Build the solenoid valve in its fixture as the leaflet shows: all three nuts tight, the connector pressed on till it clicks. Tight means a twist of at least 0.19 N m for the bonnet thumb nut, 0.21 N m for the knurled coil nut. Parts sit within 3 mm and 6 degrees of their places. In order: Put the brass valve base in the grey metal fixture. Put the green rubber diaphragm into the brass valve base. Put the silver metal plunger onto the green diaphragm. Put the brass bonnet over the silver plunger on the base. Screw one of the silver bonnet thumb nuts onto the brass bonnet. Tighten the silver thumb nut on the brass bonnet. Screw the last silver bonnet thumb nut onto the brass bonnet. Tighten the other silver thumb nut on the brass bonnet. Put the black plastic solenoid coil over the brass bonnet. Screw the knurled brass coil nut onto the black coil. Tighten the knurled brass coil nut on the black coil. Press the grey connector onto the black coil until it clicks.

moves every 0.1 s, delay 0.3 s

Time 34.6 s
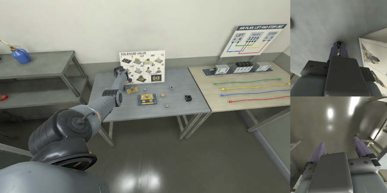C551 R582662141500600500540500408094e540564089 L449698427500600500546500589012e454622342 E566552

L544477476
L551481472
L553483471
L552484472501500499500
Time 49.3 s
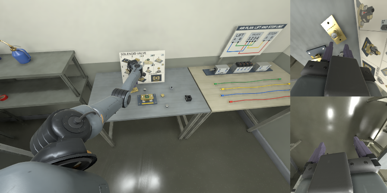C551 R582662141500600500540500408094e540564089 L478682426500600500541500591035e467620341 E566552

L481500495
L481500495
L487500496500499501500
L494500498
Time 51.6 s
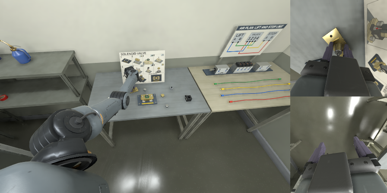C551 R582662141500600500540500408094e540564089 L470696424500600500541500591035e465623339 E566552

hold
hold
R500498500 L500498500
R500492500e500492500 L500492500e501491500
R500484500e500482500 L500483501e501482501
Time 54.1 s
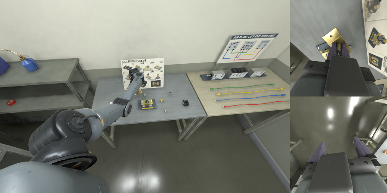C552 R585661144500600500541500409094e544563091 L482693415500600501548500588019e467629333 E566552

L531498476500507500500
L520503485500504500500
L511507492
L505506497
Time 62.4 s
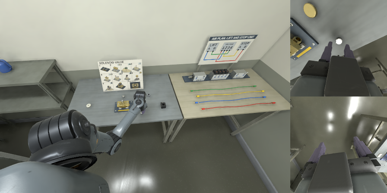C552 R586663143500600500540500409094e544565091 L493710373500600500577500437041e455655292 E566552

L503521502
L501514500500501500500
L500507500
L500502500
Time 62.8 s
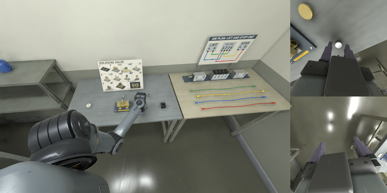C552 R586663143500600500540500409094e544565091 L494716374500600500577500437041e457655292 E566552

hold
L500500500500500500473
L500500500
hold
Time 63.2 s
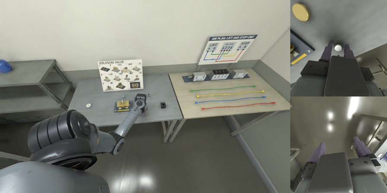C552 R586663143500600500540500409094e544565091 L494719374500600500577500436041e459654292 E566552

hold
hold
hold
hold
hold
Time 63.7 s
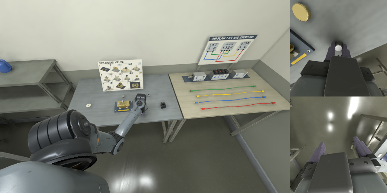C552 R586663143500600500540500409094e544565091 L494719374500600500577500436024e459654292 E566552

L491487505
L480475512
L468470520
L460471524
L457471526501500500500
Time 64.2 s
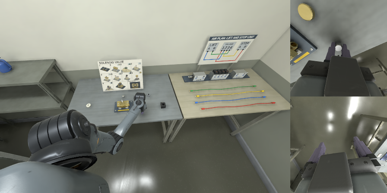C552 R586663143500600500540500409094e544565091 L491715375500600500577500436024e458654292 E566552

L457473526502500500500
L462480523503500500500
L469489519
L480501511499500501500
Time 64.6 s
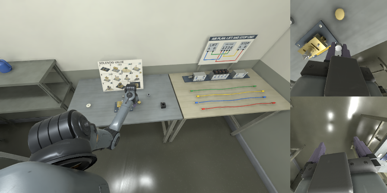C552 R586663143500600500540500409094e544565091 L474702386500600501577501436024e453654297 E566552

L490509505497500501500
L496508501
L499502500499499500500
L500500500
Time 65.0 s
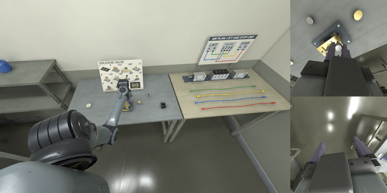C552 R586663143500600500540500409094e544565091 L462699393500600502577501436024e450652303 E566552

L500500501500500500500
L500500500
hold
hold
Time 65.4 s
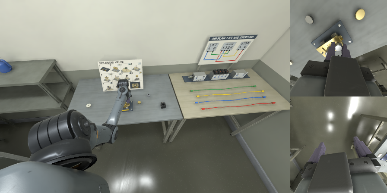C552 R586663143500600500540500409094e544565091 L462700393500600500577500436024e450652304 E566552

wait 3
L500501500
L500502500
L500503500
L500503500
L500504500
L500504500
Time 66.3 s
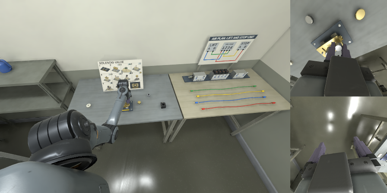C552 R586663143500600500540500409094e544565091 L462701393500600500577500436024e450652304 E566552

L500504500
L500503500
L500503500
hold
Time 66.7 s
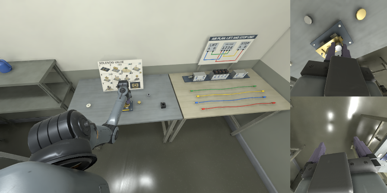C552 R586663143500600500540500409094e544565091 L462703393500600500577500436024e451652304 E566552

hold
L500500500500522500500
L500500500500544500500
L500500501500550500500
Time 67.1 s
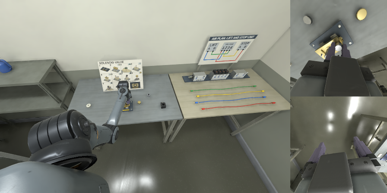C552 R586663143500600500540500409094e544565091 L462704393500600500577500436024e451652303 E566552

L500500501500550500500
L500500500500551500500
L500500500500551500500
L500500501500551500500
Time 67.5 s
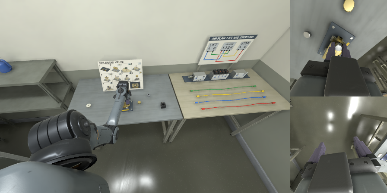C552 R586663143500600500540500409094e544565091 L462704393500600500535500406024e452652303 E566552

L500500501500547500510
L500500501500529500507
hold
hold
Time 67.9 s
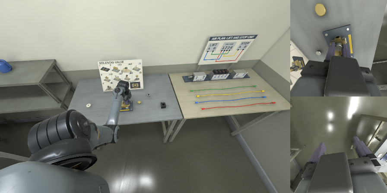C552 R586663143500600500540500409094e544565091 L462704393500600500458500409024e453652304 E566552

L500499500
L499494499
L500490500
L500492500
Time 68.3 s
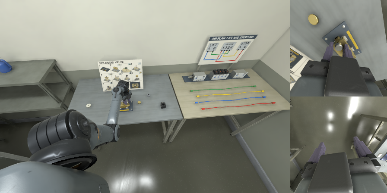C552 R586663143500600500540500409094e544565091 L462704393500600500436500423034e453651304 E566552

L500497500
hold
hold
L500500501500476500488
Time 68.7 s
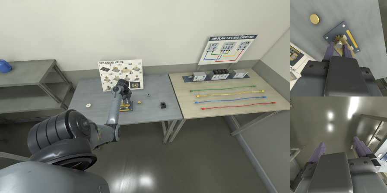C552 R586663143500600500540500409094e544565091 L462701393500600500436500423031e454651304 E566552

L500500500500452500500
L500500499500444500500
L500500500500444500500
L500500501500444500500
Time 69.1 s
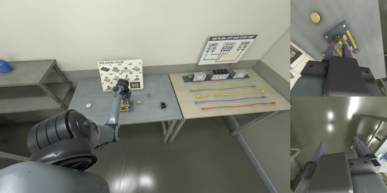C552 R586663143500600500540500409094e544565091 L462701393500600500449500414031e454651304 E566552

L500500500500444500500
L500500499500444500500
L500500500500443500500
L500500501500444500500
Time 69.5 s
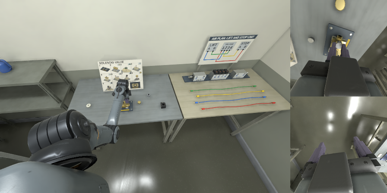C552 R586663143500600500540500409094e544565091 L462700393500600500532500405019e452652303 E566552

L500500500500444500500
L500500500499444500500
L500500500499444500500e496495512
L500500500500444500500
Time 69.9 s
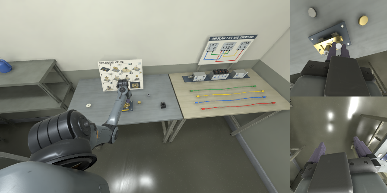C552 R586663143500600500540500409094e544565091 L462701393500600500593500464019e450652304 E566552

L500500500500444500500
L500500499500444500500
L500500500500444500500
L500500501499444500500
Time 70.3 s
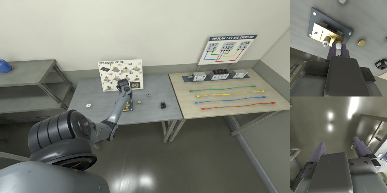C552 R586663143500600500540500409094e544565091 L462700393500600500588500548019e449650308 E566552

L500500501499444500500e500496508
L500499500500444500500e499499501
L500500498500444500500e499500499
L500500500500443500500e500500500
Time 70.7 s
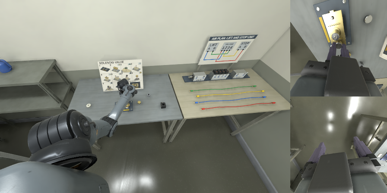C552 R586663143500600500540500409094e544565091 L462701393500600500519500598019e449648313 E566552

L500500501500444500500e500501499
L500500500500444500500e500500500
L500501499500443500500e500500500
L500500500500443500500e500500500
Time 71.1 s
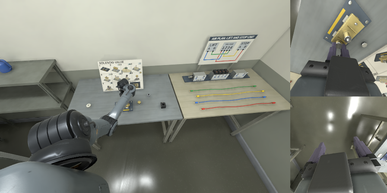C552 R586663143500600500540500409094e544565091 L462701393500600500437500578019e449647314 E566552

L500500500500443500500e500499502
L500500500500444500500e500497505
L500500500500448500500e500497506
L500500501500468500500
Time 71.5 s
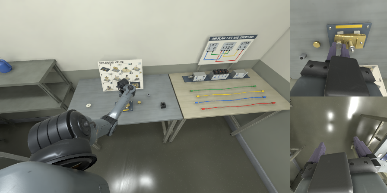C552 R586663143500600500540500409094e544565091 L462701393500600500400500502019e449647313 E566552

L500500501500489500500
hold
hold
L500503500
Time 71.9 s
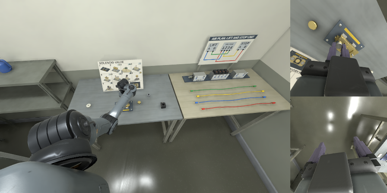C552 R586663143500600500540500409094e544565091 L462701393500600500423500437019e449646316 E566552

L500506500500504500500
L500505499499525500500
L500504499500547501500
L500504499500556500500
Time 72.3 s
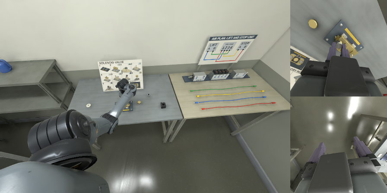C552 R586663143500600500540500409094e544565091 L462701393500600501424500435019e450646316 E566552

L499504499500557500500
L499504499500557500500
L499504499500558500500
L499505499500558500500
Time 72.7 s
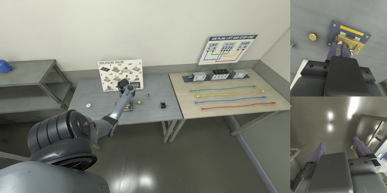C552 R586663143500600500540500409094e544565091 L462701393500600500401500488019e450648312 E566552

L499505499500558500500
L499505499500558500500
L499505499500558500500
L499504499501558500500
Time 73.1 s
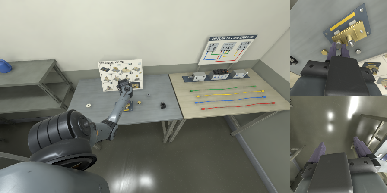C552 R586663143500600500540500409094e544565091 L462701393500600500427500568019e450650307 E566552

L499505499500558500500
L499505499500558500500
L498504499500558500500
L498504499500557500500
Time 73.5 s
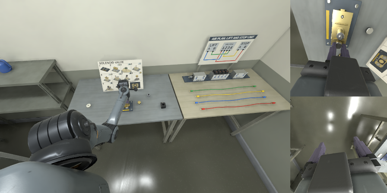C552 R586663143500600500540500409094e544565091 L462701393500600500506500600019e451652304 E566552

L498504500500557500500
L498504500500558500500
L498505500500558500500
L498505500500558500500e503497507
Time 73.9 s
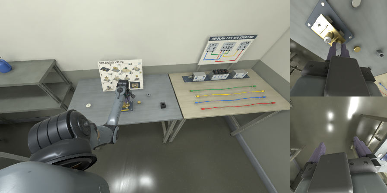C552 R586663143500600500540500409094e544565091 L462701393500600500581500559019e452652303 E566552

L498504500500557500500e503496509
L499504500500557500500e501496509
L499504500501558500500e500496510
L499504501501558500500e499496512
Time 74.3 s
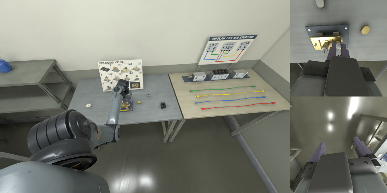C552 R586663143500600500540500409094e544565091 L462702393500600500597500475018e454651305 E566552

L499504501500557500500
L499505500500558500500
L499505500500558500500e495496508
L499504499500558500500e495499502
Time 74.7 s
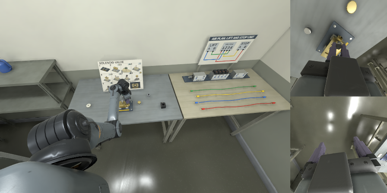C552 R586663143500600500540500409094e544565091 L462702393500600500543500410019e456649309 E566552

L499504499500558500500e495501499
L499504500501557500500e495502499
L498504500501557500500e495501500
L498504500500558500500e494501500
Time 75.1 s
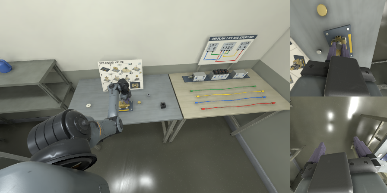C552 R586663143500600500540500409094e544565091 L462702393500600500458500409019e456647313 E566552

L499504500500558501500e494501499
L499505500501558500500e494501499
L499504500501558500500e495501501
L499505499500558500500e495499503
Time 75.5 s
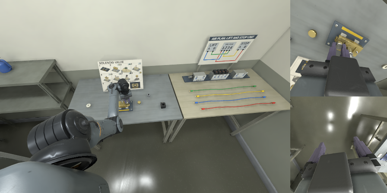C552 R586663143500600500540500409094e544565091 L462702393500600499403500474019e456647313 E566552

L499504499500554500500e495497505
L499501499500533500500e499498503
L499498500500512500500
L499497500
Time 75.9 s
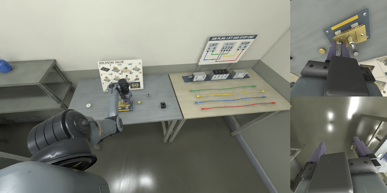C552 R586662143500600500540500409094e544565090 L462702393500600500419500558019e456647314 E566552

hold
hold
hold
L500500500500476500500
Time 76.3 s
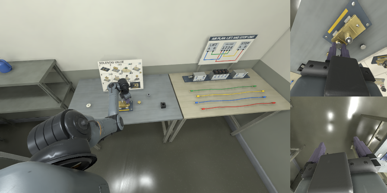C552 R586663143500600500540500409094e544565091 L462701393500600500439500579019e457646315 E566552

L500500500500451500500
L500500499500444500500
L500500500500444501500
L500500500500443501500
